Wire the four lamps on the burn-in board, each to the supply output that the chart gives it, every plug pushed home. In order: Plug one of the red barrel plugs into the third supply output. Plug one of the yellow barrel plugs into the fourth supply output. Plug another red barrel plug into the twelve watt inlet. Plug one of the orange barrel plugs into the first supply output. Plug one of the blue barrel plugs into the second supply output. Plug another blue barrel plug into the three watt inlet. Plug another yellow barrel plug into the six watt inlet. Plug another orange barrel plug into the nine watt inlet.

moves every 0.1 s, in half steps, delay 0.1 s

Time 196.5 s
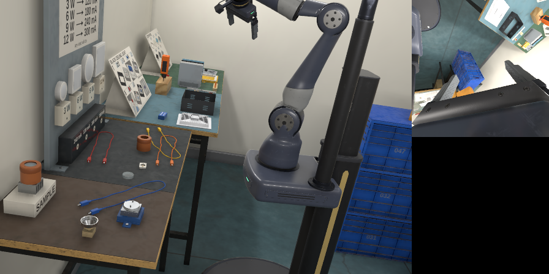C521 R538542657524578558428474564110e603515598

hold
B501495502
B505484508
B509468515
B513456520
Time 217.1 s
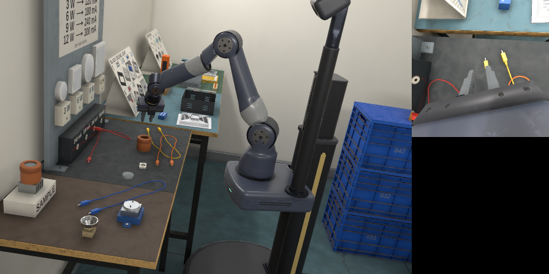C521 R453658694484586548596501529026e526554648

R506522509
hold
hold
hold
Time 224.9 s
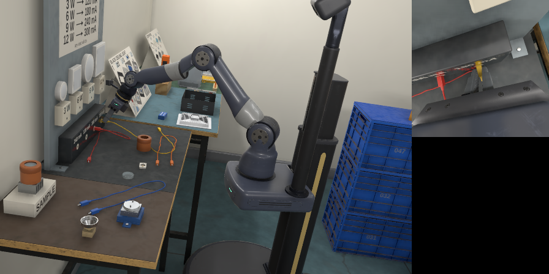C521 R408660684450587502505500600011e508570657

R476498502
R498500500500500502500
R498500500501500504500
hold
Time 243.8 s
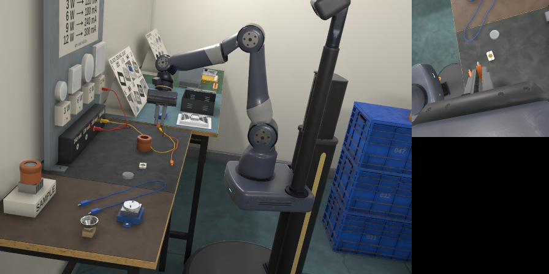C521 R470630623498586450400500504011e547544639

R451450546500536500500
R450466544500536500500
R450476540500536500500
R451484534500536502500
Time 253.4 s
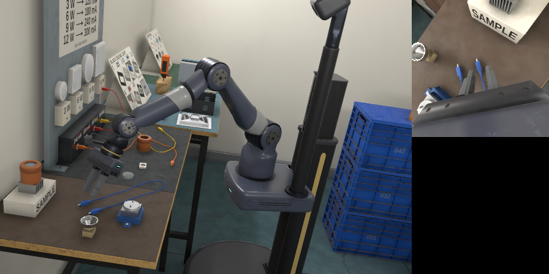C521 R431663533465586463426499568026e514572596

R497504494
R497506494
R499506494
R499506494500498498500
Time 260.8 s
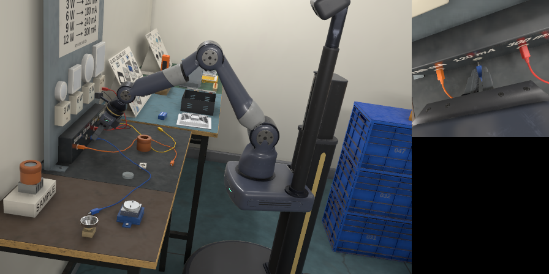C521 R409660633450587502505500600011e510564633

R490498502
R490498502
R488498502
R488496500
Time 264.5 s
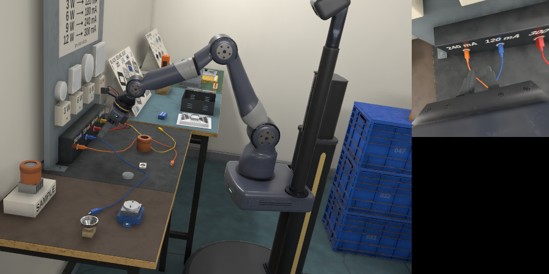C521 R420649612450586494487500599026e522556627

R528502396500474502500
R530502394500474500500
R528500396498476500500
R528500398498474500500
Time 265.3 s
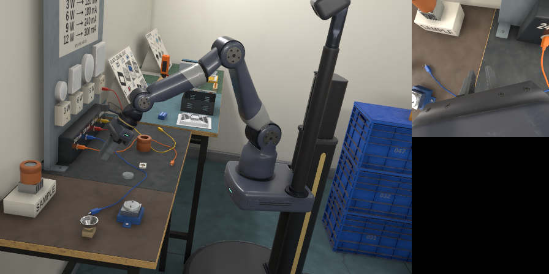C521 R433651567455586475451499587026e525556612

R528500398498474502500
R530500398498474502500
R530504398500476500500
R528508398500476500500
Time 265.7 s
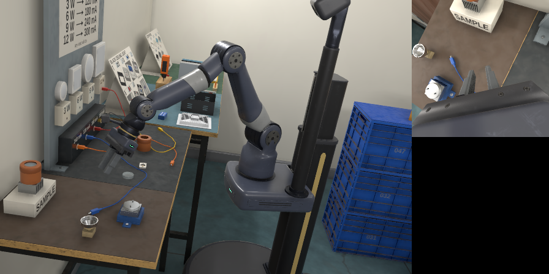C521 R439651547459585468437499578026e525558606

R523522405498478500500
R518538412498480500500
R508550438498486500500
R501550467498492500500
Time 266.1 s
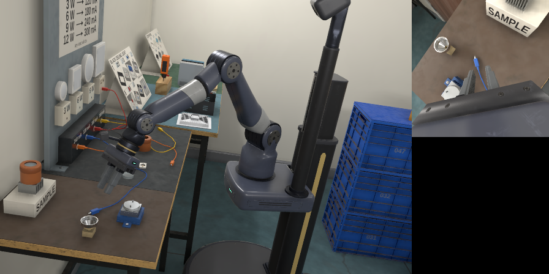C521 R443659525465585462426499567026e521567594

R498532488
R500510498
hold
hold
hold
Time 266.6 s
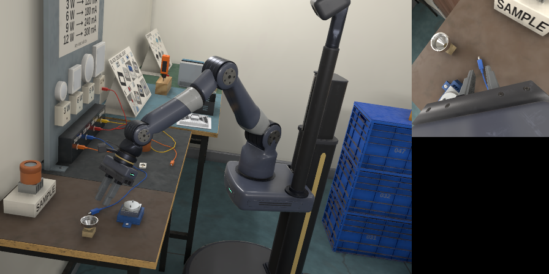C521 R443664524465585461425499566026e520570592

hold
R501496504
hold
R501498504
R501498504
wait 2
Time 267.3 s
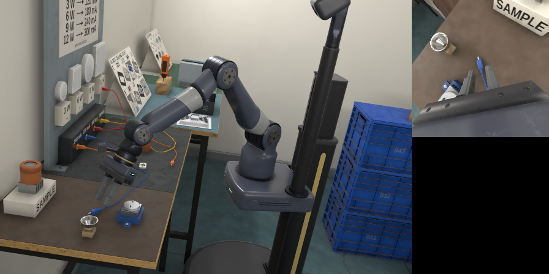C521 R443664524465585461425499566026e520569592

R495506495
R490516487502502498500
R490520487
R491518491
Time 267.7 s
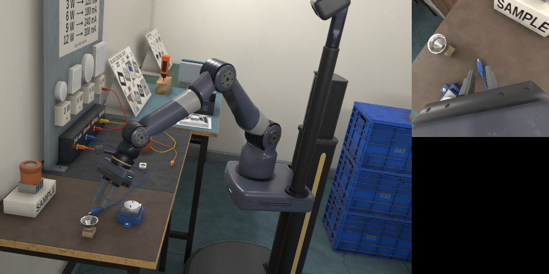C521 R441667522466586462425500566026e518573590

R493514493
R495514495
R498506498
hold
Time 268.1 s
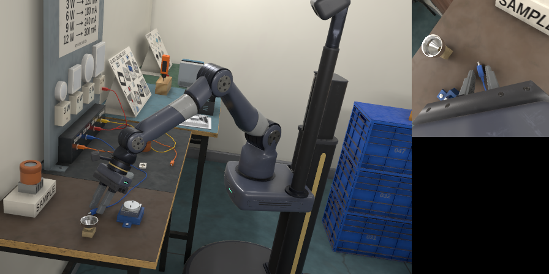C521 R439670520466586462425500566026e516576589

hold
R500498502500500500474
hold
hold
hold
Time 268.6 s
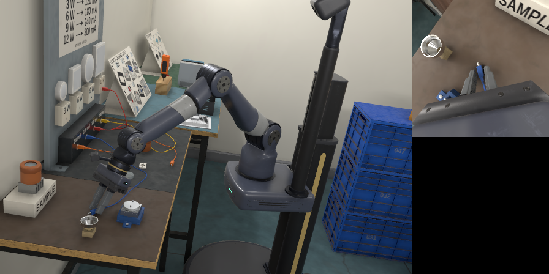C521 R439670520466586462425500566012e516576589

hold
hold
R503494504
R503476506500502500500
R504452510
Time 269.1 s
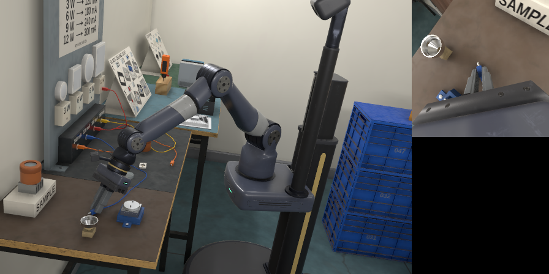C521 R439669521466586462425500566011e516575589

R502428522500506500500
R498416539500510500500
R491420556500518500500
R483430570500524500500
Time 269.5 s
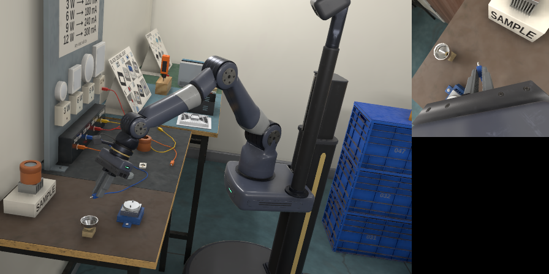C521 R439654526463586464429500571011e521566596

R476444581500528500500
R472456590500532500500
R468462592500534500500
R470462592500534500500
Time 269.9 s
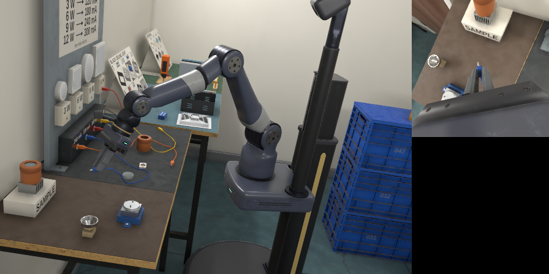C521 R433643544457586473447500585011e524560604

R470464594500534502500
R469464596502534502500
R469462596502536500500
R470462594500536500500
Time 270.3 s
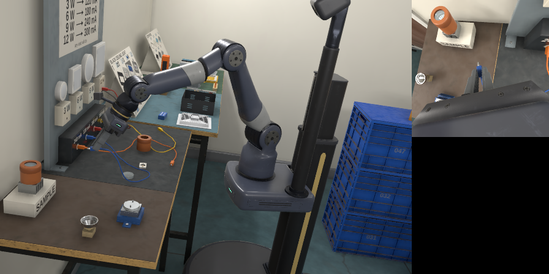C521 R426635564451586485470499595011e526556611

R467464594500534500500
R462468591500532500500
R448476579500528500500
R436484567500524502500
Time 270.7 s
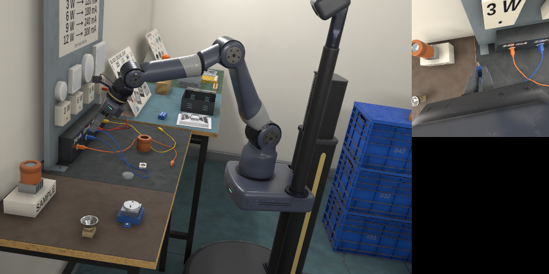C521 R418628584449586497494500600011e523557616

R436496545500516502500
R449502520
R471502507500502500500
R490498504
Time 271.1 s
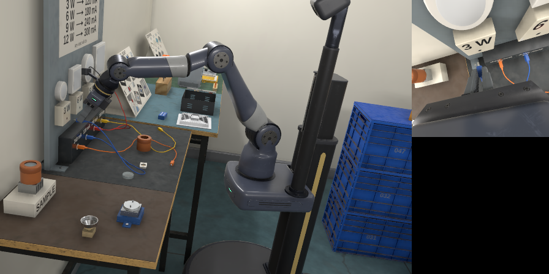C521 R405628591449586502504500600011e514563616

hold
hold
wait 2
R504498499
hold
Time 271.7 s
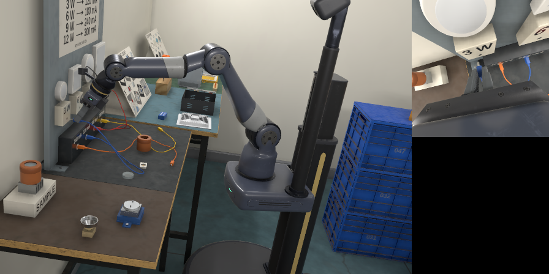C521 R404627591449586502504500600011e514563616

hold
hold
R500498502
R497498507
R495500509
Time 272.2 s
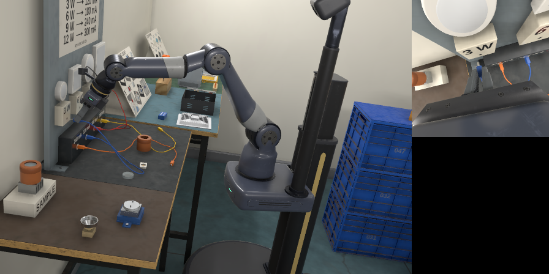C521 R404627591449586502504500600011e514563616

R494498511
R494498511
R493498509
R493498505
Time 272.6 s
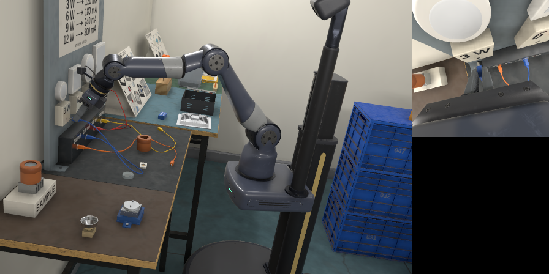C521 R403628593449586502504500600011e513564616

R490498504
R490498504
R490498502
R490498502
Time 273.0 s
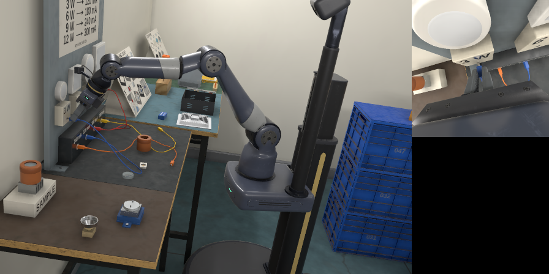C521 R400628594449586502504500600011e511566616

R488496500500500502500
R486496500
R484496501
R482496501
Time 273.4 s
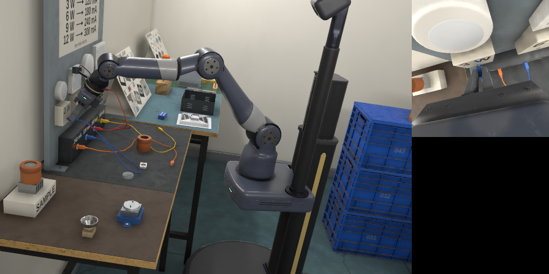C521 R399628594450587503505499600011e509568616

R480496501
R482496501
R480496501
R498500500500500502500
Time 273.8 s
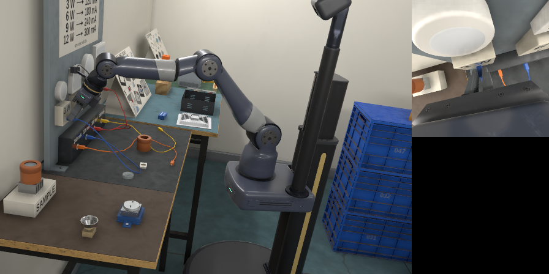C521 R398628594451587503505499600011e507570616

R498498500499500504500
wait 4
R500498502500500500500
hold
hold
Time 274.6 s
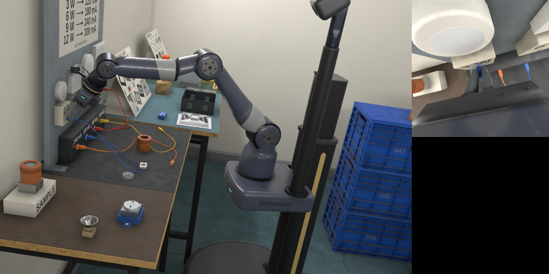C521 R398628594450587503505499600011e508569616

hold
R502498502
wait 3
R502498502500500500510
R502498502500500500507
hold
hold
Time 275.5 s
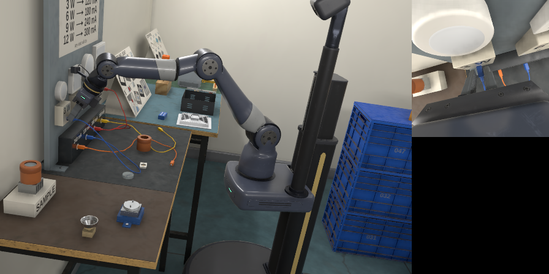C521 R398628594450587503505499600018e508569616

R502498502500500500508
R508484501499500504500
R518464501
R539450518500502502500
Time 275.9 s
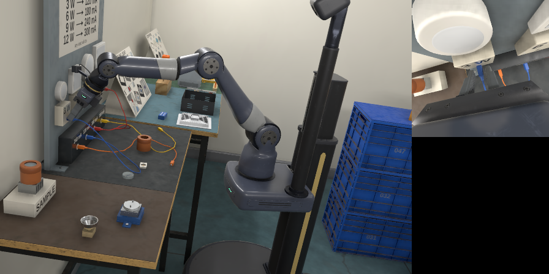C521 R399626594449586503505500600026e509568616

R559454541500508500500
R567470564500514500500
R565494579500516500500
R563510587500518500500
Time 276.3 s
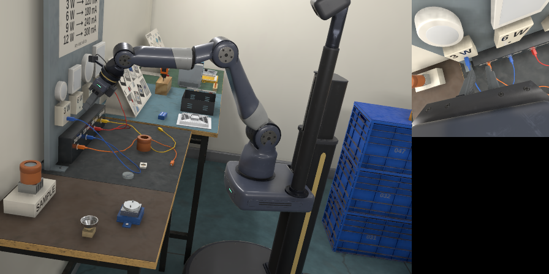C521 R413619606449586507513500599026e524555622

R563512589500518500500
R561514588500518500500
R559516590500520500500
R557520590500520498500
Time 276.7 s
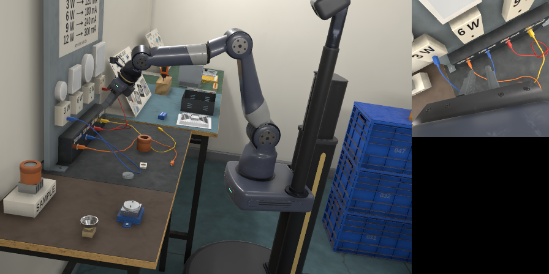C521 R425622625450585514527500596026e535548629

R557522588500520498500
R557526588500520500500
R554528586500518500500
R552530587500518500500
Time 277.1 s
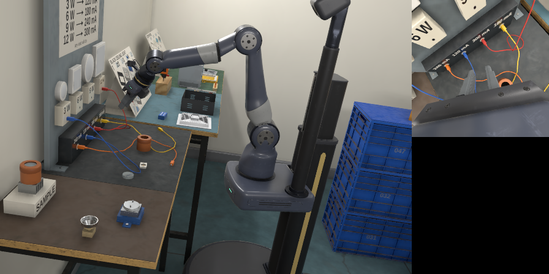C521 R437628645452586520540501591026e543545634

R550532587500520500500
R551534589500520500500
R550534587502520500500
R551536589502520498500
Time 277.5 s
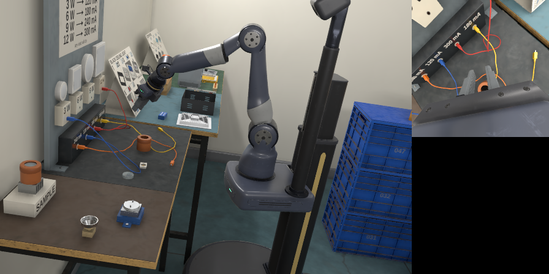C521 R448635664456585527553501585026e547544638

R550536587500520498500
R550536587500518500500
R550534585500518500500
R550538585500520500500
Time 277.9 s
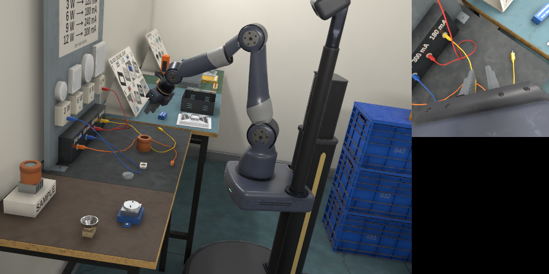C521 R458643683460586532565501576026e547544642

R548542585500520500500
R543552580502516500500
R531562570502514500500
R518566552500510500500
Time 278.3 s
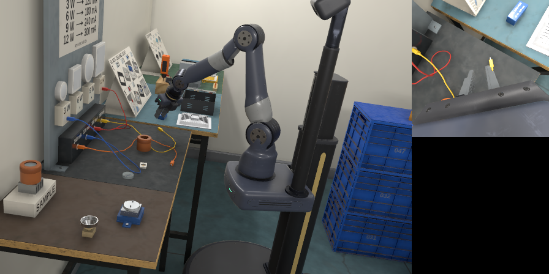C521 R467655700465586537574501567026e543546650

R505560532500506500500
R500540514
hold
hold
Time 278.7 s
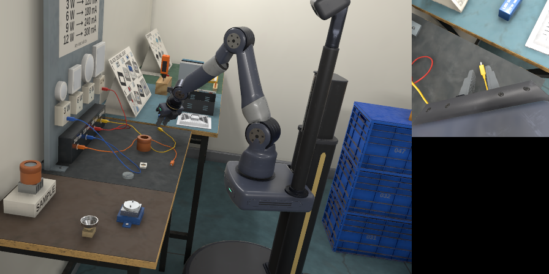C521 R468664704466586538576501565026e537550654

R502498500
hold
R502504500
R502516502502502498500
R503528504502504498500
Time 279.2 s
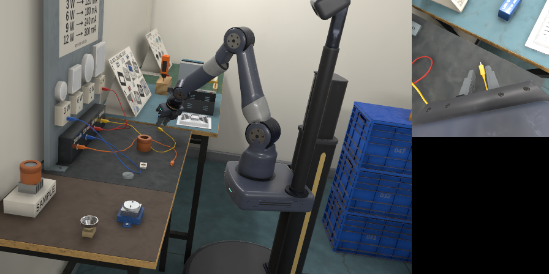C521 R468664704466586538576501565026e536550655

R499528506
R497522507
hold
R500502500
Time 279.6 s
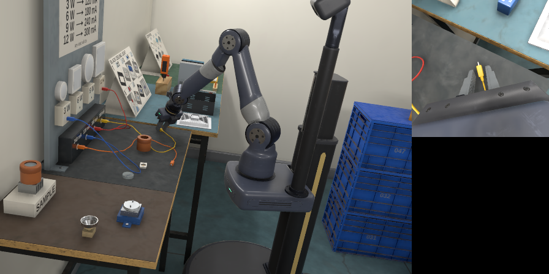C521 R468670706467586539577500564026e532553657

R502500500500500500474
hold
hold
hold
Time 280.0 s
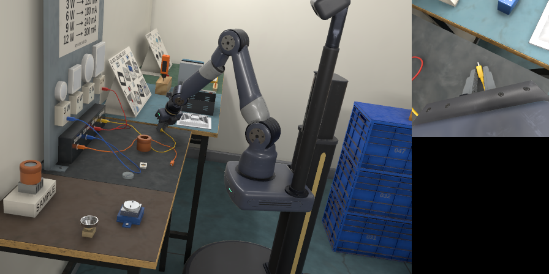C521 R468670706467586539577500564012e532553657

R500498500
R502480498
R501456492
R497432478500496500500
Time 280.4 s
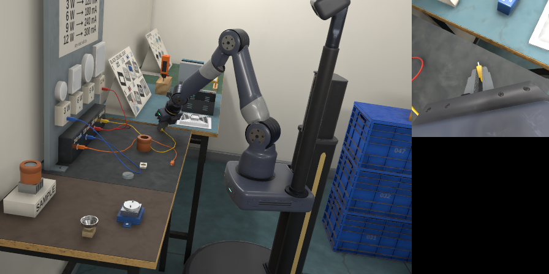C521 R468667705467586539577500564011e535551655

R488414463500492500500
R475418443500486500500
R460432427500480500500
R450450417498476498500
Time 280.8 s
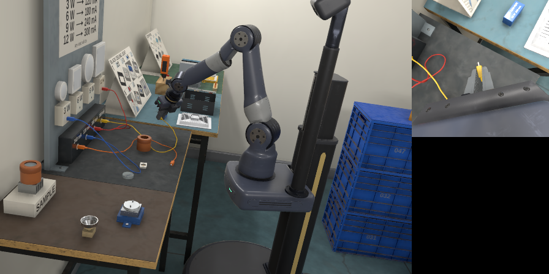C521 R465652698465586538573500568011e543546648

R445464412498474498500
R439470409500472500500
R439470409500470502500
R443472410498472500500
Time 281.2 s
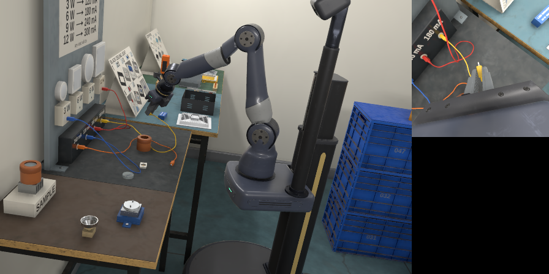C521 R453643679459586530559499581011e544545642

R443470408498472500500
R443472412500472500500
R441472412500472500500
R441472410498472500500
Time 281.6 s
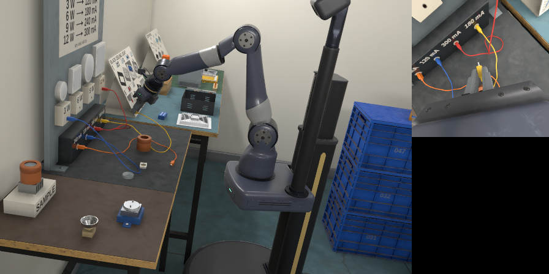C521 R439636656454586520538499593011e540546637

R443470410498474502500
R443470412498474502500
R441470410500472500500
R433478422500476500500
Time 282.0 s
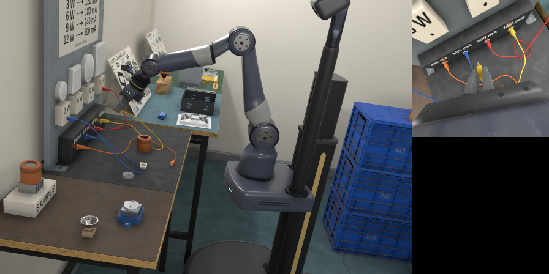C521 R427630637450586510519500598011e533549633

R418486432498480500500
R418496456498486500500
R430502481500492502500
R457502497500496502500
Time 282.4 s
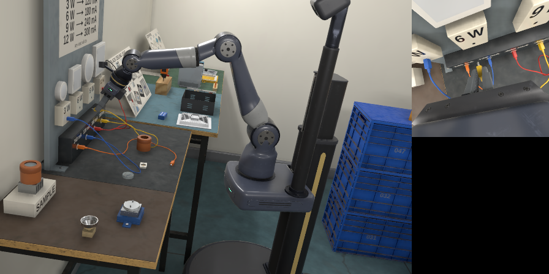C521 R412628624450587503506500600011e523555630

R484500501
R500498502
hold
hold
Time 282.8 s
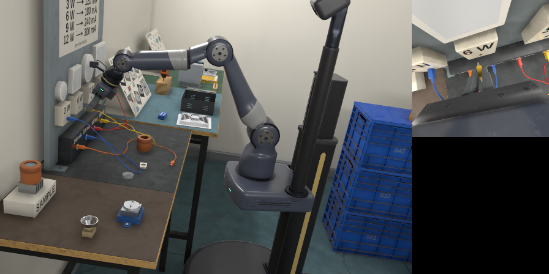C521 R406628624449586503504500600011e518558629

R501498504
R497496509
R496496511
R496498511
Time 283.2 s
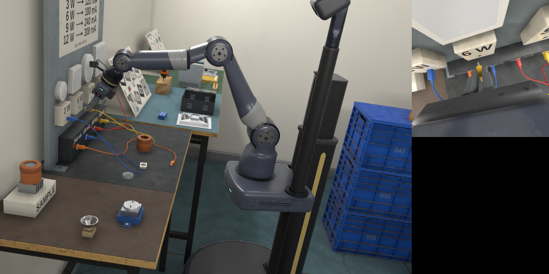C521 R405628625450586503504500600011e517559630

R495498509
R493498509
R491498506
R490498502
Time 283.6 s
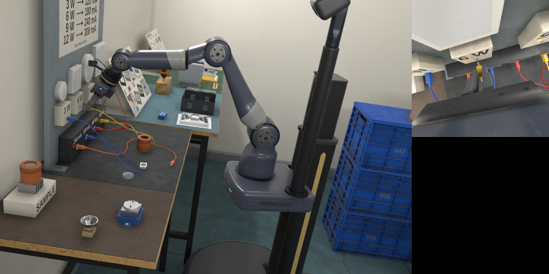C521 R403628626450586503504500600011e516560631

R490498502
R492498501
R490496502
R488496502
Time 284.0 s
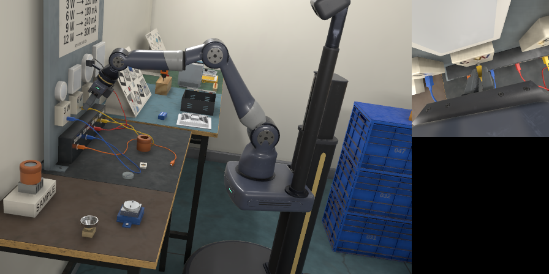C521 R402628626450587503504500600011e514561630

R484496503
R482498503
R480498503
R480498501
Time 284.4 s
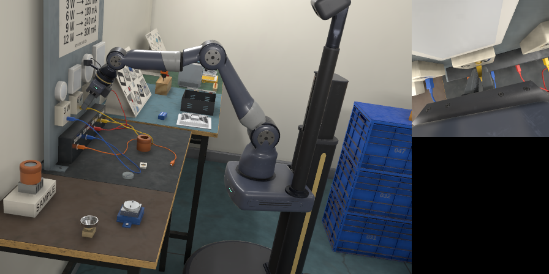C521 R400628626451587503504500600011e512563630

R480496503
R498500500500500500500
R498498502501500504500
hold
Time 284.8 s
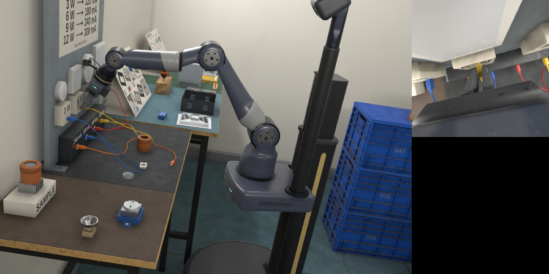C521 R400628626451587503505499600011e512563630

hold
hold
hold
R500498502500500500500
hold
hold
hold
R502498502
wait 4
R502498502500500500510
R502498502500500500507
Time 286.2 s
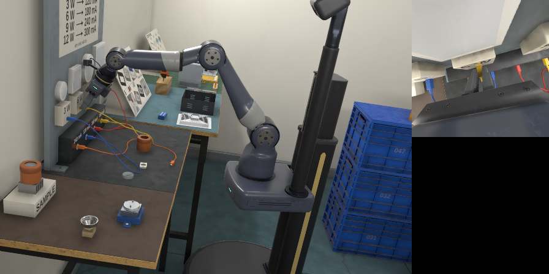C521 R400628626451587503504499600013e512563630

hold
hold
R506488499500500502508
R516470499499500504500
R538456498499492504500
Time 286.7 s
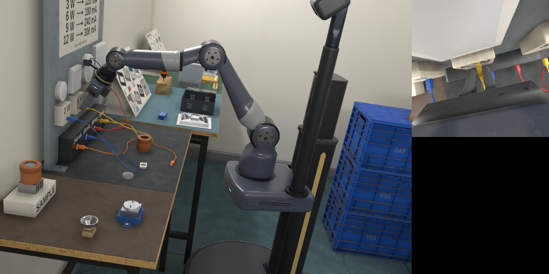C521 R401627626450587503504499600023e514561630

R564454498500482502500
R578470496500472500500
R578490496500468500500
R570508497500466500500
